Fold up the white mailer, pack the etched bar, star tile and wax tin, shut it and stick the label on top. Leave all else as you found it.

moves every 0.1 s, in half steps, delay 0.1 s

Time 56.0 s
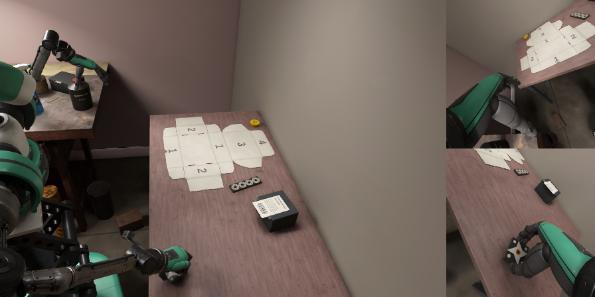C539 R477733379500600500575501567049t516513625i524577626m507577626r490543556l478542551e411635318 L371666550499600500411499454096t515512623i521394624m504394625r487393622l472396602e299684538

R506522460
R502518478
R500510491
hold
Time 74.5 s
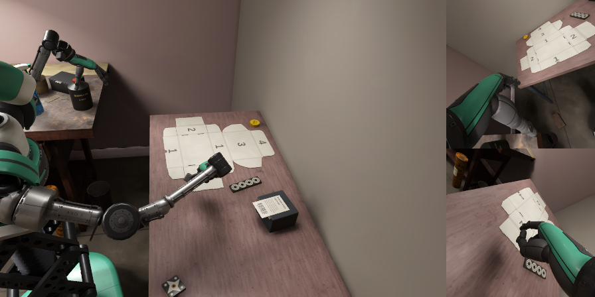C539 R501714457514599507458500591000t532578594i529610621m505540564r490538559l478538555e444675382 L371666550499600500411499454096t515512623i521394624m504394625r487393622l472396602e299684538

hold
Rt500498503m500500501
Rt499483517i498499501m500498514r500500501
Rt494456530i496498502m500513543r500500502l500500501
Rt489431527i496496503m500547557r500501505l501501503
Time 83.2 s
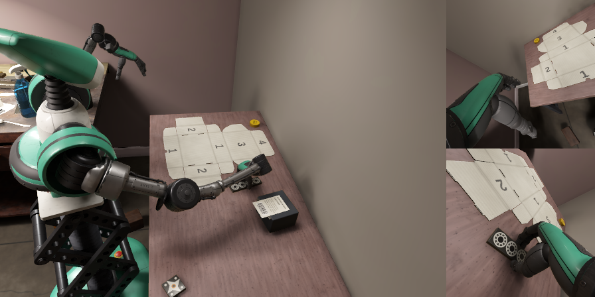C539 R539737486514599508453500588033t515518624i524566624m506565626r490541556l478542551e480682415 L405666578499600500412500452096t515512623i521394624m504394625r487393622l472396602e334684564

R500490496
R501474497
R502466499t499521495i499497500m499484493
R500468500t499523494i499495499m499485493
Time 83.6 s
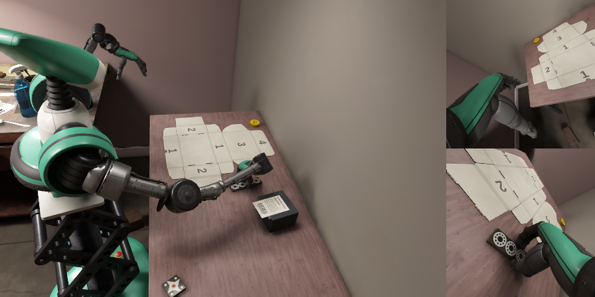C539 R539734485514599507453500588029t516521624i524565624m506565626r490543556l478542550e480682414 L406666578499600500412499452096t515512623i521394624m504394625r487393622l472396602e334684564

R498482501m499481490
Rt500523494i500494499m499477489
R498494501
R499494498
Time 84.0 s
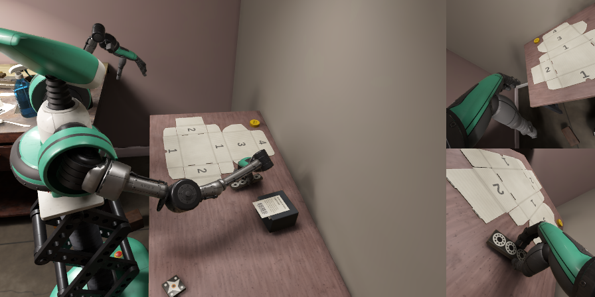C539 R539732485514599507453500588028t514522624i524565625m504565627r490543556l478542550e481681413 L406666578499600500412499452096t515512623i521394624m504394625r487393622l472396602e334684564

hold
Rt500521494i499496498m502479489
hold
R494496497500502500500t499519495i499497499m502479490
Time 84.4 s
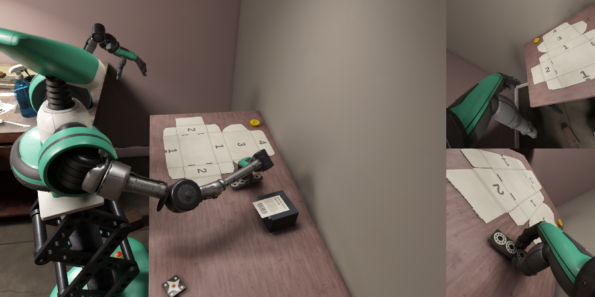C539 R539731485514599507453500588023t515524624i523558623m504566628r490543556l478542550e481681413 L406666578499600500412499452096t515512623i521394624m504394625r487393622l472396602e334684564

R484494488500508500500
R468492474500518500500e490522426
R450490461502528499500m500476488e481526394
R436488453503534501500e472522381
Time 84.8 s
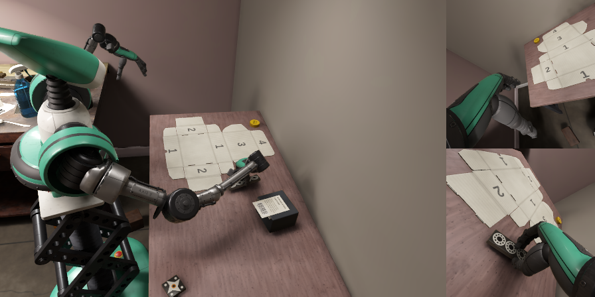C539 R535731482515599506461501592022t514524624i522556622m505566628r490543556l478542550e480684406 L406666578499600500412499452096t515512623i521394624m504394625r487393622l472396602e334684564

R429486450501538502500e466510382
R435486447501538502500
R445488441501538502500
R463492431501540502500t498519495m503476487
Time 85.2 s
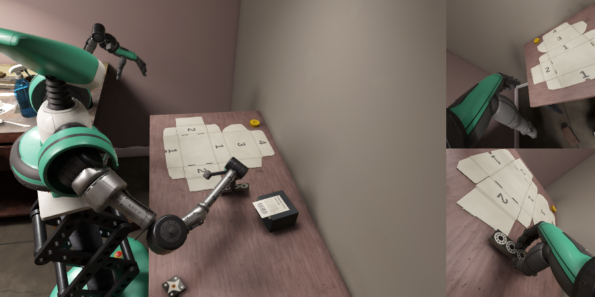C539 R522730471516599502487500599022t515524624i522556622m502565628r490543556l478542550e473686382 L406666578499600500412499452096t515512623i521394624m504394625r487393622l472396602e334684563

R481494424501540502500
R494496417501538502500
R497496415501538502500t498519495m501478488
R497498415501538502500
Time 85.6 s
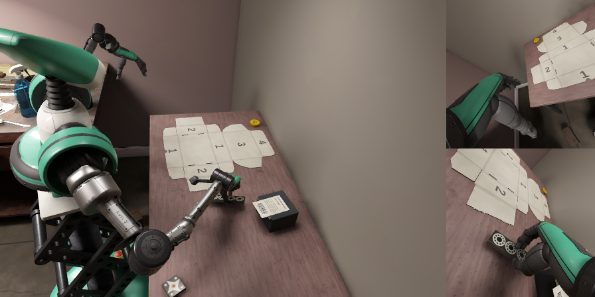C539 R518729455516599498515500599023t514523624i522556622m505566628r490543556l478542550e466680364 L406666578499600500412499452096t515512623i521394624m504394625r487393622l472396602e334684564

R498498417500538500500
R501498413498538501500
R506498410498540501500m498476487
R515502406499540503500
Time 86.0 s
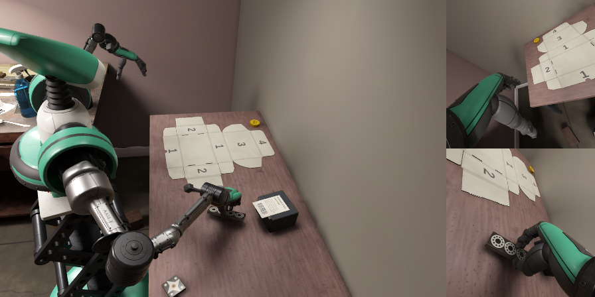C539 R518729438515599494541500591023t513523624i522556622m507566628r490543556l478542550e459665351 L406666578499600500412499452096t515512623i521394624m504394625r487393622l472396602e334684563

R524506401501538502500
R528508396500538500500t504523493m505483492
R531508394498538501500
R531508394498538501500e480454493
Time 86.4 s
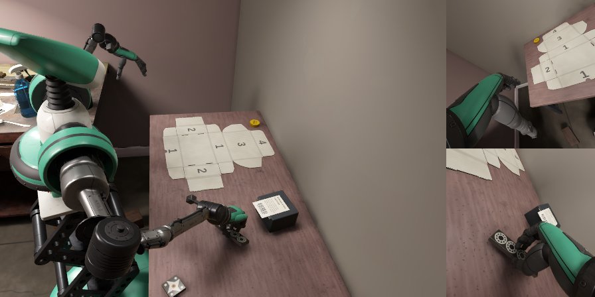C539 R523731417512599490564499577021t516525624i522556622m503567628r490543556l478542550e454647345 L406666578499600500412499452096t515512623i521394624m504394625r487393622l472396602e334684563

R533508393498538501500t499518495m501478490e480468493
R530510400498536501500t500519495m500479491e486476496
R527512408498532501500e493482499
R522514427498522501500
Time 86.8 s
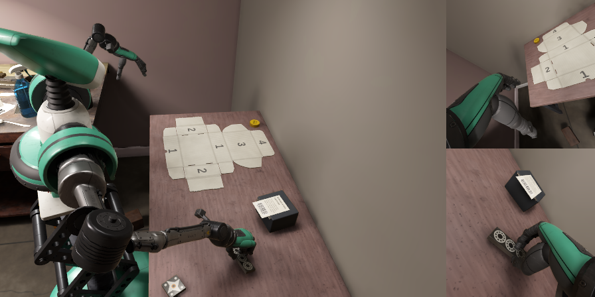C539 R529733396509599487582500557020t517527624i522556622m507569629r490543556l478542550e450639344 L406665578499600500412499452096t515512623i521394624m504394625r487393622l472396602e334684564

R515514448499512498500t500522493i500498500m498476490
R509520470t500508497i500496499m500500499
R504516486500502500500t498488505i501506503m501513505r500497510l501497509
R501516493t498488505i502508504m501513505
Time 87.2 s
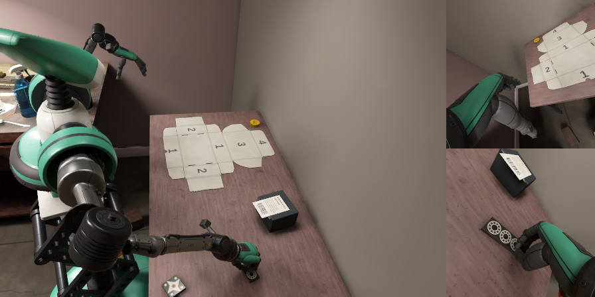C539 R532735387509599487586499551000t517544619i522554621m506550621r490543556l478542551e450638344 L406666578499600500412499452096t515512623i521394624m504394625r487393622l472396602e334684563

Ri502510504
R504502498500500500500i502512505
Rt500499501i502514505m500502501r500500501
Ri502514504
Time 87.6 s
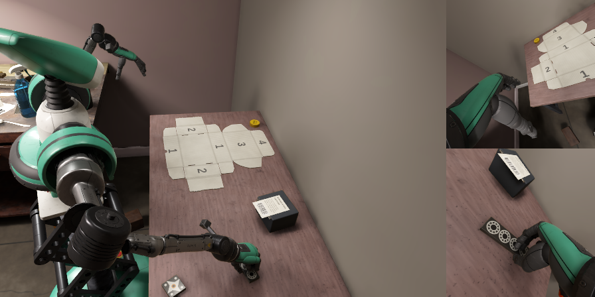C539 R532734386509599488587498550013t515532624i523558625m506561625r490540565l479539559e450638344 L405666578499600500412499452096t515512623i521394624m504394625r487393622l472396602e334684563

Ri501511503
Ri501511503
R498506501i501511502
R501494502
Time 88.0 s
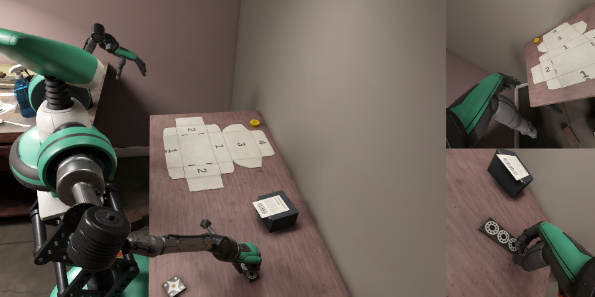C539 R532734386509599488587498550015t515532625i523563626m506562626r490540566l479539559e450637344 L405666578499600500412500452096t515512623i521394624m504394625r487393622l472396602e334684563

R500476504i502508501
R499448512i500499500
R495422521i499493499
R492406536i499492498
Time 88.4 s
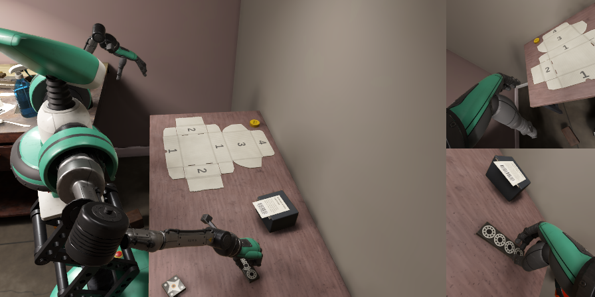C539 R532727388509599488587498550019t515532625i525569627m506562626r490540566l479539559e449634344 L406666578499600500412499452096t515512623i521394624m504394625r487393622l472396602e334684564

R489404542
R491422539i500497499
R496446527
R499474514
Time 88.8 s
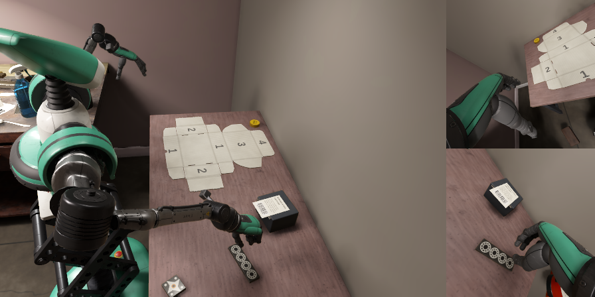C539 R530710395509599487587499550015t515532625i524562625m506562626r490540566l479539559e445625346 L406666578499600500412499452096t515512623i521394624m504394625r487393622l472396602e334684564

hold
hold
hold
B495501500
B483504500
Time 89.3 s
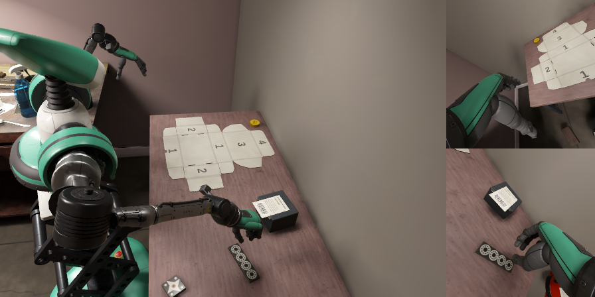C539 R530708397509599488587499550015t515532625i524562625m506562626r490540566l479539559e444624346 L406666578499600500412499452096t515512623i521394624m504394625r487393622l472396602e334684563

B467509501
B454512501
B445515501
R489492497 B441515500
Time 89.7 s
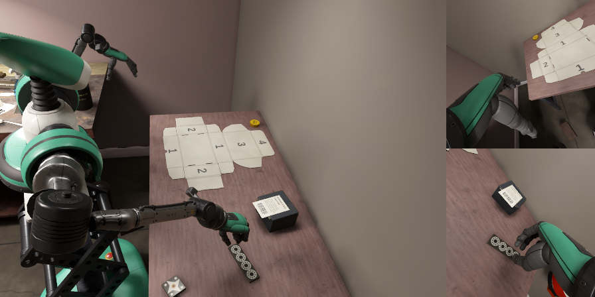C539 R517708393508599488587499550015t515532625i524562625m506562626r490540566l479539559e433624343 L392666574499600500412499452096t515512623i521394624m504394625r487393622l472396602e323684561

B443515500
B450513500
B461510501
B476506501
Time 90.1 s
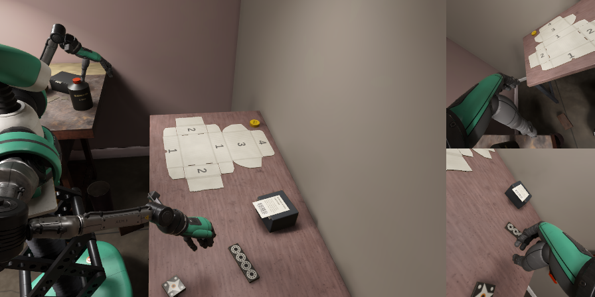C539 R493707387509599488587498550015t515532625i524562625m506562626r490540566l479539559e410624337 L368665568499600501412500452096t515512623i521394624m504394625r487393622l472396602e300684555

B491502500
hold
R511506503
hold
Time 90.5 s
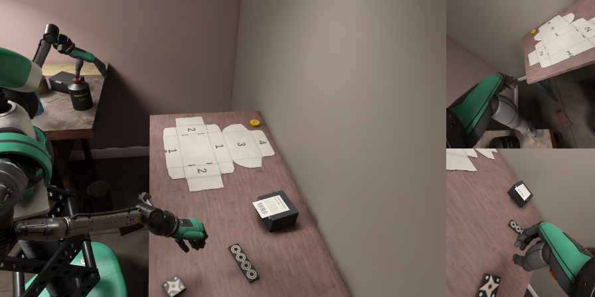C539 R490708387509599488586499550015t515532625i524562625m506562626r490540566l479539559e404624336 L365666568499600500413500452096t515512623i521394624m504394625r487393622l472396602e293684553

hold
hold
hold
hold
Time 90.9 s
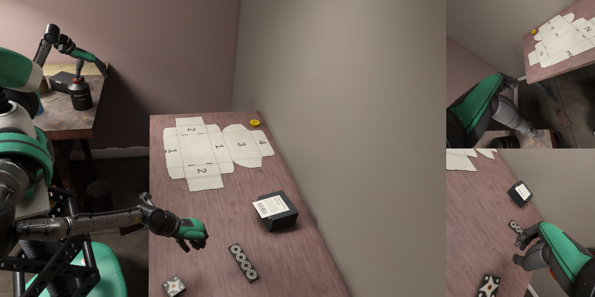C539 R490707386509599488586498550015t515532625i524562625m506562626r490540566l479539559e404624336 L364665567499600500413500452096t515512623i521394624m504394625r487393622l472396602e294684553

hold
hold
hold
Rt507503500i501508501m500502500
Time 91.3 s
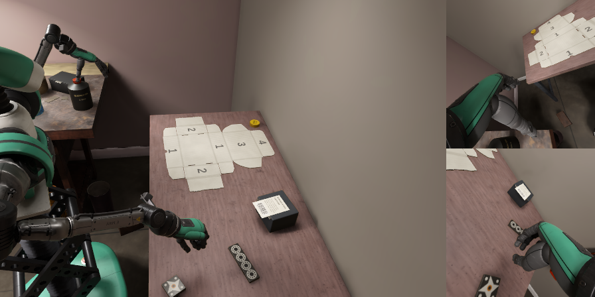C539 R490708387509599488586499550015t515532625i524562625m506562626r490540566l479539559e404624336 L365666568499600500413499452096t515512623i521394624m504394625r487393622l472396602e294684553

Rt531516495i503532500m500520505r500497508l500500502
Rt547534481i503557490m500552502r498515541l498502520
Rt541549466i502564476m499576484r493563552l491529543
Rt514553457i499545476m498566473r493597526l483573530
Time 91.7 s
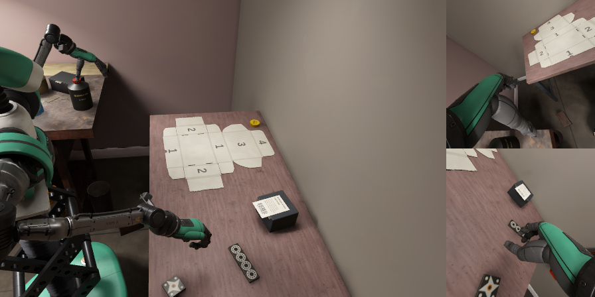C539 R490708387509599488586499550034t557554615i527607622m507600631r489543595l478538573e404624336 L365666568499600500413499452096t515512623i521394624m504394625r487393622l472396602e294684553

Rt492540467i499521485r495582494l483577505
Rt492519482i499508493r499541482l489549485
Rt493507495i500501500m499499500r500510492l498513492
Rt497495507i501491508m499464520r501487508l500499500
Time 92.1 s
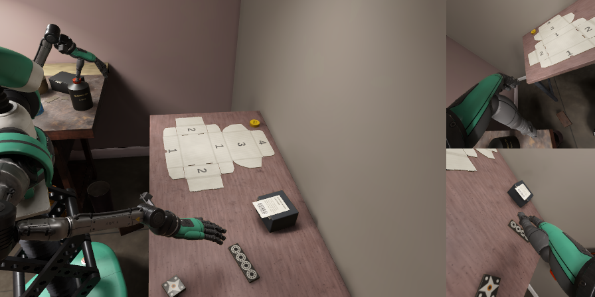C539 R490707387509599488586499550030t560601575i526640601m505651605r483638605l461617591e404624336 L365666568499600500413499452096t515512623i521394624m504394625r487393622l472396602e294684553

Rt491488515i502481515m500411511r504436514l504469514
Rt483482517i503478515m501398467r506404481l513430500
Rt479485511i502483510m501433439r506423447l516427468
Rt483490505i500487506r503467443l507456452
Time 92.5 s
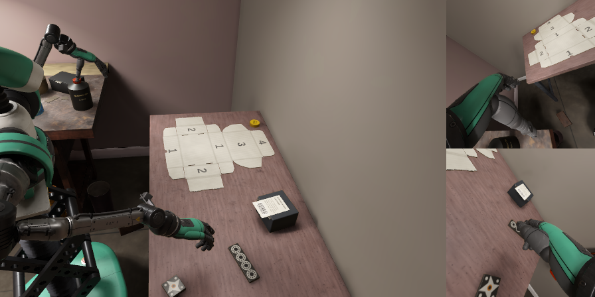C539 R490708387509599488586499550000t546587592i529619617m505547598r489552604l473563600e404624336 L365666568499600500413499452096t515512623i521394624m504394625r487393622l472396602e294684553

Rt492494501m500499481l506489467
Rt497497501m500500495l503501487
Rt500497501r500500497l501501495
R501500502t500498500l500501498
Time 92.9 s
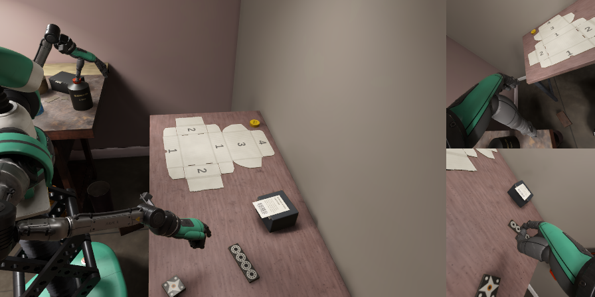C539 R490708387509599488586499550000t533580595i529610621m505540565r490538559l478537556e404624336 L365666568499600500413499452096t515512623i521394624m504394625r487393622l472396602e294684553

R501504506500498500500l500500499
R504510516502496499500
R505518527504492500500e515534494
R508524539506490499500e521552493
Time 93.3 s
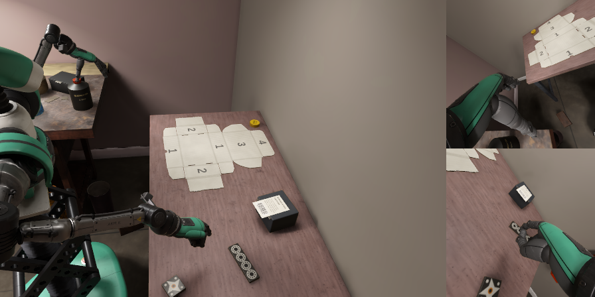C539 R491709389509599489585498552000t533578594i528610621m505540564r490538558l478537555e405625335 L365666568499600500413499452096t515512623i521394624m504394625r487393622l472396602e294684553

R509530550506488499500e527562495
R510534561508486498500e531574499
R510536572509484495500
R509538584509482495500
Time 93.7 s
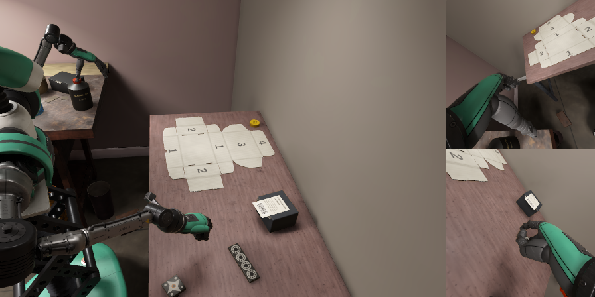C539 R493715400511599494580495559000t533578594i528610621m505540564r490538558l478537555e410637334 L365666568499600500413499452096t515512623i521394624m504394625r487393622l472396602e294684553

R508536594511482494500
R507536601513482495500
R504532607513482495500
R499530612512484493500
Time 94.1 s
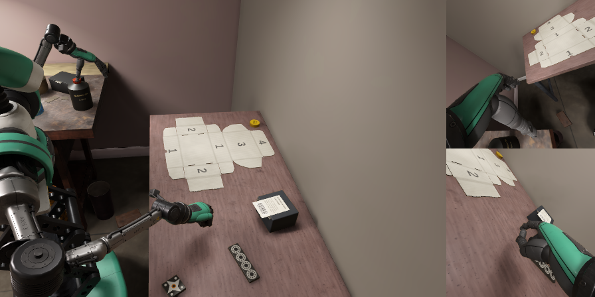C539 R494723420514599504572487569000t533578594i528610621m505540564r490538558l478537555e417657338 L365666568499600500413499452096t515512623i521394624m504394625r487393622l472396602e294684553

R495524617512484493500
R490518617512486493500e517596561
R488514613512488493500e511592567
R486510608513488495500e507584567
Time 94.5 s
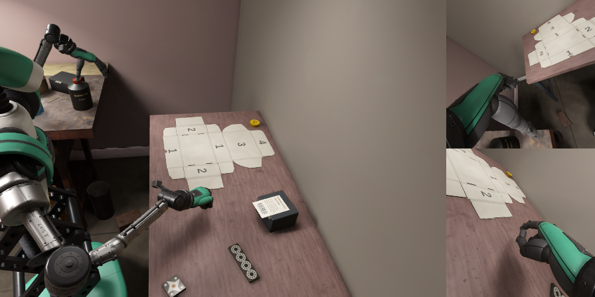C539 R494728444517598514563479575000t533578594i528610621m505540564r490538558l478537555e422678349 L365665568499600500413499452096t515512623i521394624m504394625r487393622l472396602e294684553

R484504600512490496500e505572568
R483500591512492496500e501562565
R483496582509492495500e497550561
R483496569507494496500e496540552
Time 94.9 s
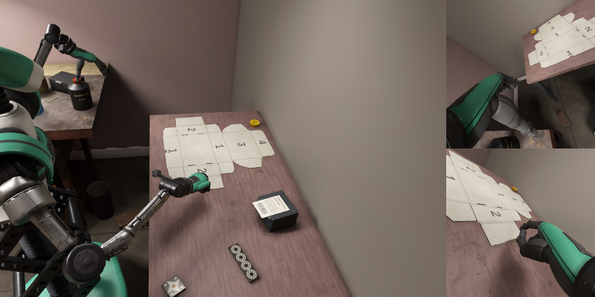C539 R491729464518596523557471577000t533578594i528610621m505540564r490538558l478537555e423693362 L365666568499600500413499452096t515512623i521394624m504394625r487393622l472396602e294684553

R486496553505496497500e496530543
R489498538504496500500e497522531
R493496524
hold
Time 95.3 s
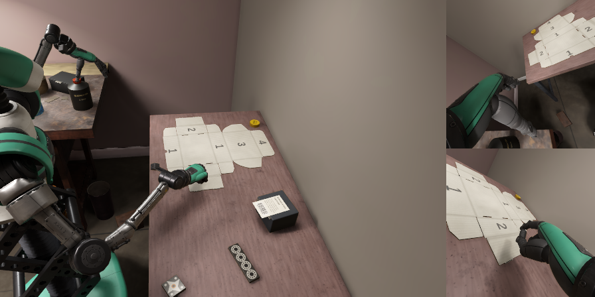C539 R488728475518595526554468578000t533578594i528610621m505540564r490538558l478537555e422700372 L365666568499600500413499452096t515512623i521394624m504394625r487393622l472396602e294684553

R499498503
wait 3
Lt511493502i500495498m500498500
Lt543468499i502485493m500490498r499495498l499499499
Lt559437483i504470481m500476494r498486495l496494496
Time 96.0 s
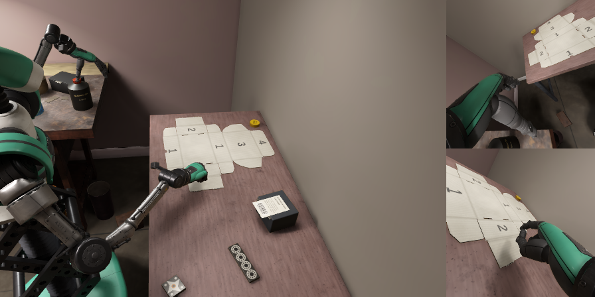C539 R488728476518595527554468578000t533578594i528610621m505540564r490538558l478537555e422700373 L365666568499600500413499452096t518511624i521393624m504393625r487393622l472396602e294684553

Lt544416463i505472479m500462483r497472485l492487490
Lt499415453i504477479m500466480r496471481l491485487
Lt482446468i502490489m501484488r497480485l492488488
Lt484477486i501497496m501492492r498493494
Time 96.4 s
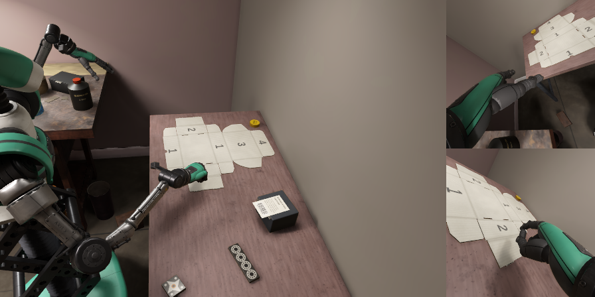C539 R488728476518595527554468578000t533578594i528610621m505540564r490538558l478537555e422700373 L365666568499600500413499452050t578423590i526362603m504355610r484366608l465385595e294684553

Lt491494499m500502501
Lt493504507i501509508m500533519r501519514l499501500
Lt489511513i502519514m500589512r504571516l504533515
Lt482517515i502524515m501603468r507600481l513572500
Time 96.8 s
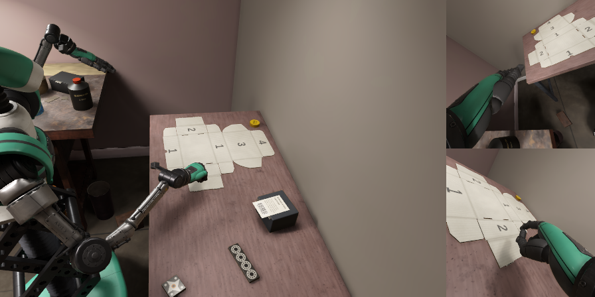C539 R488728476518595527554468578000t533578594i528610621m505540564r490538558l478537555e422700373 L365666568499600500413499452024t559401579i527364605m504359612r483363606l461382591e294684553

Lt475515510i502517509m501568440r506578446l516575466
Lt479508504i501510504m501522451r503531446l507543450
Lt488506500i501501500r501503473l505510467
Li501499499m500500494l503499490
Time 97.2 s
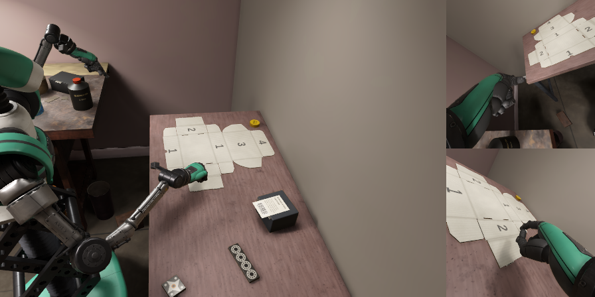C539 R488728476518595527554468578000t533578594i528610621m505540564r490538558l478537555e422700373 L365666568499600500413499452000t543415596i527390623m505460570r490464569l475464568e294684553

Lt496508495r500499495l501499496
L503500501t499506497
L511504503496504497500t499504499i501497498
L523510508494508494500t499501499i501497498e511510499
